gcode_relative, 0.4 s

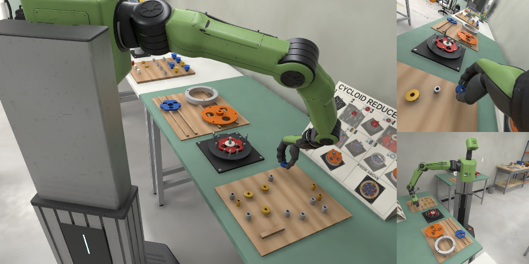R 205 -572 903, -7 10 -99, 89 46 -2, 21, tips 15 29 124, 24 65 125, 7 65 125, -10 41 58. Base. Camera -635 -392 1570, 82 13 -56, 17 -99 2

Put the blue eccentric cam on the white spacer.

G91 G1 X29.3 Y37.8 Z23.6 A7.3 B2.4 C4.2 S6.5
M100 (ring) 0.0 1.0 -0.5
